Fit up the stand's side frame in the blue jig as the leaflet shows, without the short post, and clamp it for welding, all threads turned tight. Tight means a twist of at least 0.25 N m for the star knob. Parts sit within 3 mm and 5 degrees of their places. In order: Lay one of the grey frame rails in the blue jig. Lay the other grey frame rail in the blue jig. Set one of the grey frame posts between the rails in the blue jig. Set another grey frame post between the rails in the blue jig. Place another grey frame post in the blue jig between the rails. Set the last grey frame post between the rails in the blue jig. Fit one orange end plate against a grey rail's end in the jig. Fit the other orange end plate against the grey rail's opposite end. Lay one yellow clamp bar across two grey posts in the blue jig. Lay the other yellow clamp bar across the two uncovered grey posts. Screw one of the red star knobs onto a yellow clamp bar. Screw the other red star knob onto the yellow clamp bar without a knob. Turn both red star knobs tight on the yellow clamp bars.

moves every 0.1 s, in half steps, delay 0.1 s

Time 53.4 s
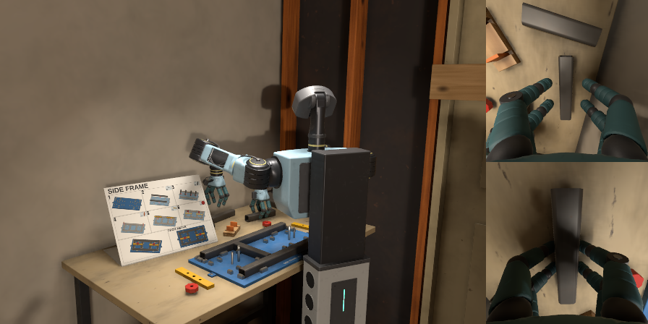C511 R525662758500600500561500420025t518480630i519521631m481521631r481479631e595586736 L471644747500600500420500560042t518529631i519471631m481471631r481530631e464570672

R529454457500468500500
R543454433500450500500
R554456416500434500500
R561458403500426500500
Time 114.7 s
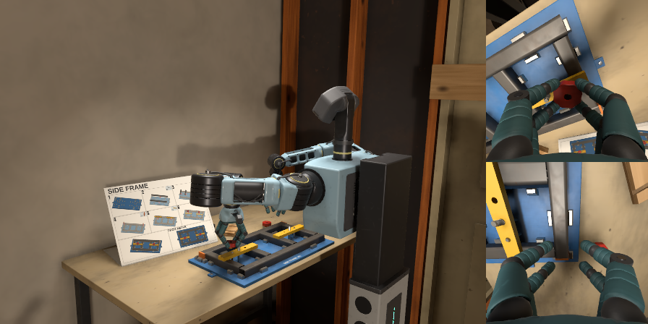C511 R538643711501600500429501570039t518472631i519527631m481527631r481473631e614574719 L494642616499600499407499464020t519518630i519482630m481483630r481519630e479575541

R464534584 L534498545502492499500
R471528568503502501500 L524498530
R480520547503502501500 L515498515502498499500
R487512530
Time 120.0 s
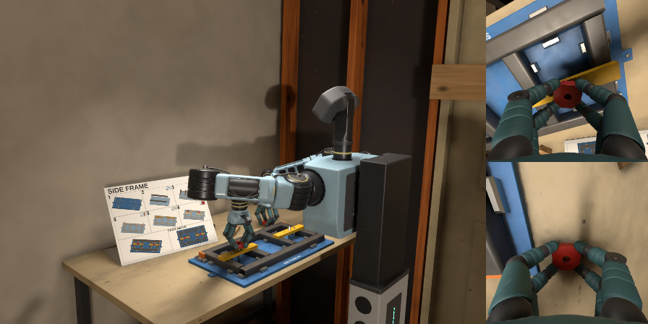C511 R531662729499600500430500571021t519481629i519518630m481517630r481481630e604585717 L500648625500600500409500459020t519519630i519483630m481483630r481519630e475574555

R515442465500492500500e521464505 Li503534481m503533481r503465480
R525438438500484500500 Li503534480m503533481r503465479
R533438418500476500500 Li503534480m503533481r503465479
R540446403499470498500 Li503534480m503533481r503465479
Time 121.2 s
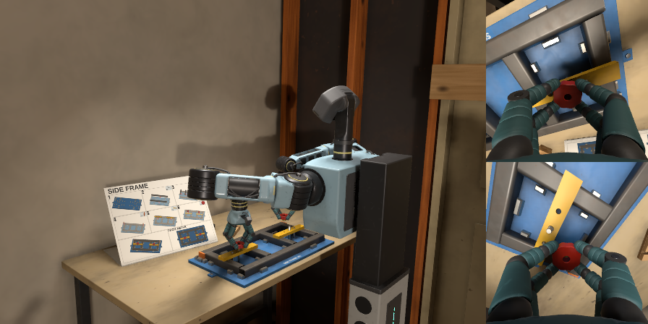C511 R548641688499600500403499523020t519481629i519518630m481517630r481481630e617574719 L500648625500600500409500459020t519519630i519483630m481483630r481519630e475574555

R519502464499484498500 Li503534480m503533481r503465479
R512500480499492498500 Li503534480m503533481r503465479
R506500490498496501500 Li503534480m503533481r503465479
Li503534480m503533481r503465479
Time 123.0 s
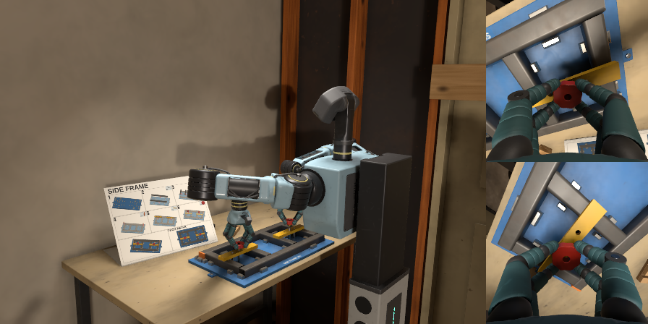C511 R552644680500600499401500510020t519481629i519518630m481517630r481481630e617574719 L500648625500600500409500459020t519519630i519483630m481483630r481519630e475575555

R502514499 Li503534480m503533481r503465479
R502514499 Li503534480m503533481r503465479
R502512499i501467481m501467481r501534481 Li503534480m503533481r503465479
R502512499i501467481m501467481r501534481 Li503534480m503533481r503465479
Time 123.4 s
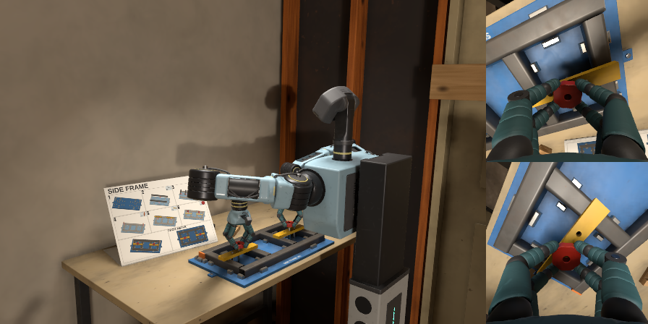C511 R552647680500600499401500510020t519481629i519518630m481517630r481481630e616575719 L500648625500600500409500459020t519519630i519483630m481483630r481519630e475575555

R502508499i501467481m501467481r501534481 Li503534480m503533481r503465479
Ri501467481m501467481r501534481 Li503534480m503533481r503465479
Ri501467481m501467481r501534481 Li503534480m503533481r503465479
Ri502467481m502467481r502534481 Li503534480m503533481r503465479
Ri502467481m502467481r502534481 Li503534480m503533481r503465479
R503502501500504500500i502467481m502467481r502534481 L504502498500504500500i503534480m503533481r503465479
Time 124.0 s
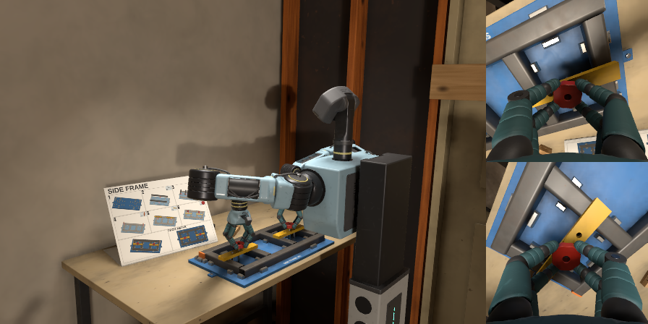C511 R552648680500600499401500510021t519481629i519518630m481517630r481481630e616576719 L500648625500600500409500459020t519519630i519483630m481483630r481519630e475575555

R503502501499536498500i502467481m502467481r502534481 L504502498500538500500i503534480m503533481r503465479e500494504
R503502501499580498500i502467481m502467481r502534481 L504502498500580500500i503534480m503533481r503465479
R503502501499614498500i502467481m502467481r502534481 L504502498500614500500i503534480m503533481r503465479
R504502498499628498500i502467481m502467481r502534481e500502500 L504502498500628500500i503534480m503533481r503465479
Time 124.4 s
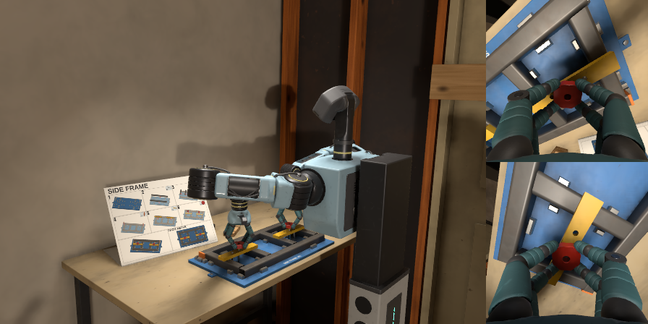C511 R552648680500600499405500530021t519481629i519518630m481517630r481481630e616576719 L500648625500600500402500478020t519519630i519483630m481483630r481519630e475574555

R502502499499632498500i502467481m502467481r502534481 L502502499500634500500i503534480m503533481r503465479
R502502499499632498500i502467481m502467481r502534481 L502502499500634500500i503534480m503533481r503465479e501496506
R502502499499632498500i502467481m502467481r502534481 L502502499500634500500i503534480m503533481r503465479
R502502499499632498500i502467481m502467481r502534481e500498500 L502502499500634500500i503534480m503533481r503465479
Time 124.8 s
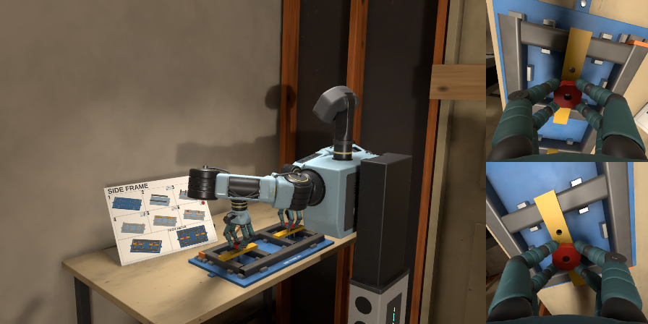C511 R552648680500600499463501593020t519481629i519518630m481517630r481481630e616576719 L500648625500600500422500562020t519519630i519483630m481483630r481519630e475574555

R502502499499634498500i502467481m502467481r502534481 L503502501500634500500i503534480m503533481r503465479
R502502499499634498500i502467481m502467481r502534481 L503502501500634500500i503534480m503533481r503465479
R502502499499632498500i502467481m502467481r502534481 L504502500500634500500i503534480m503533481r503465479
R500502500499632498500i502467481m502467481r502534481 L504502500500634500500i503534480m503533481r503465479e499498503
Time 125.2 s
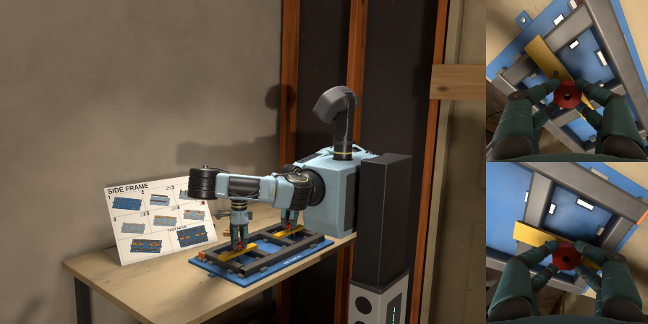C511 R552648680500600499543501590020t519481629i519517630m481517630r481481630e616576719 L500648625500600500492500600020t519519630i519483630m481483630r481519630e475574555

R500502500499632498500i502467481m502467481r502534481 L504502500502634499500i503534480m503533481r503465479
R500502500501632497500t498520491i502467481m502467481r502534481e498498501 L504502500502634499500i503534480m503533481r503465479
R500502500501632497500i502467481m502467481r502534481 L504502500502634499500i503534480m503533481r503465479
R500502500499632498500i502467482m502467481r502534481 L504502500500634500500i503534480m503533481r503465479e500496504
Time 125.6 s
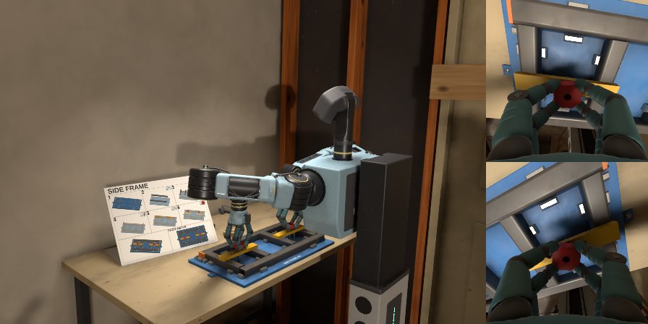C511 R552648680500600499591501541020t519481629i519517630m481517630r481481630e616577719 L500648625500600500560500580020t519519630i519483630m481483630r481519630e475574555

R500502500500634500500i502467482m502467481r502534481 L504502500500634500500i503534480m503533481r503465479
R500502500500634500500i502467481m502467480r502534481 L506502499500634500500i503534480m503533481r503465479
R501502502499634498500i502467481m502467480r502534481e500498500 L506502499499634498500i503534480m503533481r503465479
R501502502499632498500i502467481m502467480r502534481 L506502499499634498500i503534480m503533481r503465479
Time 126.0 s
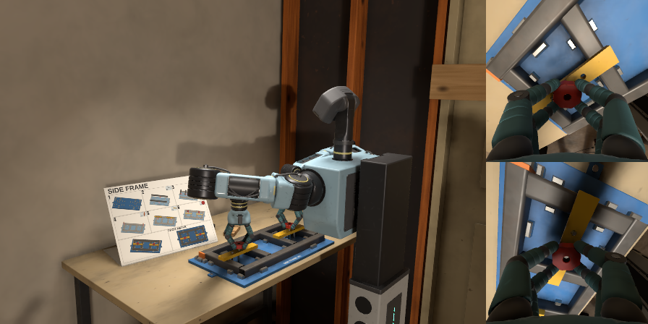C511 R552648680500600499593500462021t519481629i519518630m481517630r481481630e616577719 L499648625500600500599500512020t519518629i519482630m481482630r481519630e475574555

R501502502499632498500i502467481m502467480r502534481 L506502499499634498500i503534480m503533481r503465479
R501502502501632497500i502467481m502467480r502534481 L506502499501634497500i503534480m503533481r503465479e500498500
R501502502499632498500i502467481m502467480r502534481 L505502497499634498500i503534480m503534481r503465479
R501502502499632498500t499517493i502471485m502471484r502529485e500500500 L505502497499634498500t499483493i502530484m502529485r502469483
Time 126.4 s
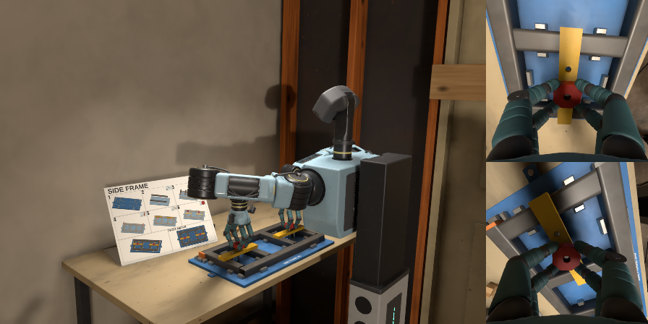C511 R552648680500600499527499404021t519481629i519518630m481517630r481481630e616577719 L500648625500600500569500428020t519518629i519482630m481482630r481519630e475574555

R501502502499634498500t500507498i501487495m501487495r501513495 L505502497500634500500t499493498i501513495m501513495r501486495
R501502502501630497500t500499500i500501500m500501500r500499500 L505502497499632498500t500501500i500499500m500499500r500501500
R501502502501596497500t500497500i500502500m500503500r500497500 L504502498499598498500t500503500i500497500m500498500r500503500e500496504
R503502501500552500500t500496500i500503500m500503500r500496500 L504502498499554498500t500505500i500496500m500496500r500505500
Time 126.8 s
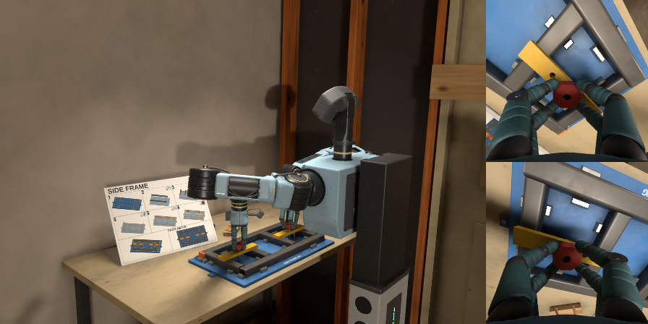C511 R552648680500600499450499413024t519480629i519520630m481519630r481480630e616577719 L500648625500600500496500400023t519520630i519480630m481480630r481520630e475574555

Rm500502500
hold
R502500499500502500500t500501500i500501500m500501500 Lt500499500r500501500
R502500499 Lt500499500
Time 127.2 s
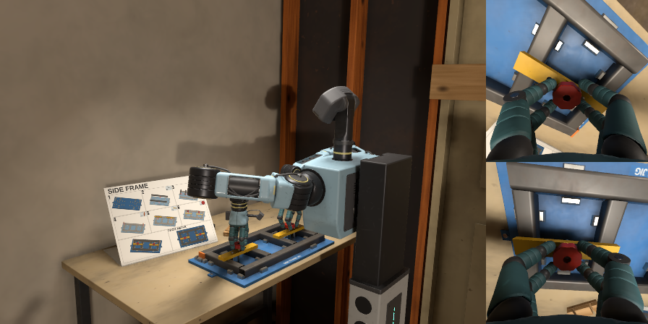C511 R552648680500600498438499421030t519476629i519522630m481522630r481477630e616577719 L500648625501600500482500402031t519524630i519477630m481477630r481524630e475573555

hold
R502500499500498500500 L502500499500498500500
R502500499500464500500 L502500499500464500500
R502500499501422502500e497496499 L502500499501422502500
R502500499501390502500 L502498499499390503500m500501500
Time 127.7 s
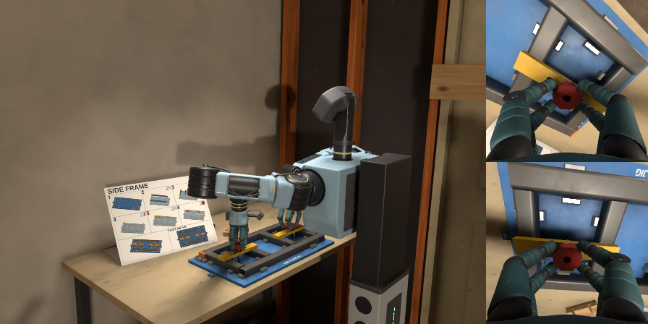C511 R552648680500600498443499418029t519478629i519523630m481522630r481477630e616577719 L500648625501600500487500401030t519523630i519477630m481476630r481524630e475573555

R502500499501376502500 L502498499498376501500
R502498499501374502500 L502498499500374500500i500499500m500499500
R502498499501372502500i500499500e500496500 L502500499500372500500e499498498
R502498499499372503500 L502500499500372500500
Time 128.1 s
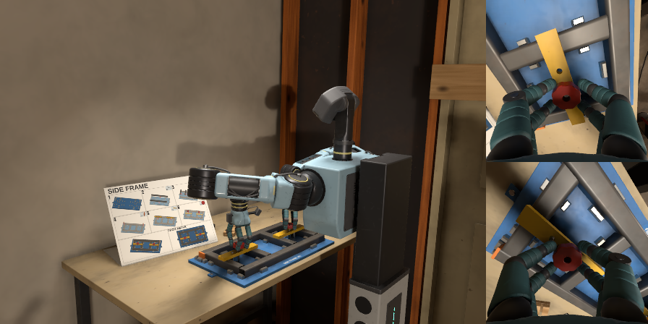C511 R552648680500600499510499401029t519478629i519523630m481523631r481477630e616577719 L500648625500600499556499417030t519523630i519477630m481476631r481524630e475574555

R502500499499372503500 L502500499500372500500i500499500
R503500501501374502500 L502498499501372502500t500501500i500499500r500501500
R503500501501374502500e497496499 L502498499499372503500i500499500m500499500e499498503
R502498499501372502500 L502500499498372501500t500502501
